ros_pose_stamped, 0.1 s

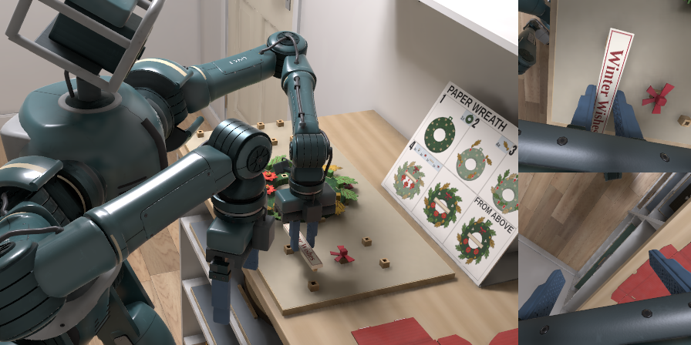R 363 -235 1150, 0 0 -100, 0 100 0, 110. L 353 216 919, 0 0 -100, 80 60 0, 23. Base. Camera 606 -987 1778, -24 83 -50, 95 30 3
right_pose: {position: {x: 0.3632, y: -0.2351, z: 1.1497}, orientation: {x: 0.000, y: -1.000, z: -0.001, w: 0.000}}
right_gripper: {position: 0.1100}
left_pose: {position: {x: 0.3531, y: 0.2161, z: 0.9188}, orientation: {x: 0.446, y: 0.895, z: 0.002, w: 0.001}}
left_gripper: {position: 0.0233}
base: {forward: 0.0000, left: 0.0000, turn_left: 0.000}

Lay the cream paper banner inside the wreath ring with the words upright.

right_pose: {position: {x: 0.3629, y: -0.2347, z: 1.1499}, orientation: {x: 0.000, y: -1.000, z: 0.000, w: 0.000}}
left_pose: {position: {x: 0.3421, y: 0.2508, z: 0.9298}, orientation: {x: 0.446, y: 0.895, z: 0.002, w: 0.001}}
left_gripper: {position: 0.0207}
base: {forward: -0.0001, left: 0.0001, turn_left: 0.000}
